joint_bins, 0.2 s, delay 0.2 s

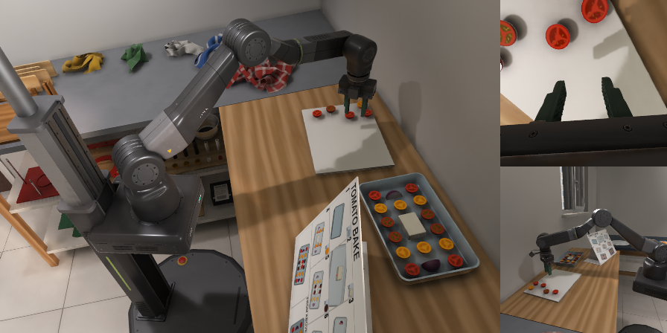R joints -37 67 36 -1 78 -31, 672 375 92, -1 -2 -100, 93 -37 0, 44. Torso joints 531. Base. Camera 540 -705 938, -17 69 -71, 99 11 -13

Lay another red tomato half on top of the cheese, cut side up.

124 135 122 128 126 133 103 128 128 128 128
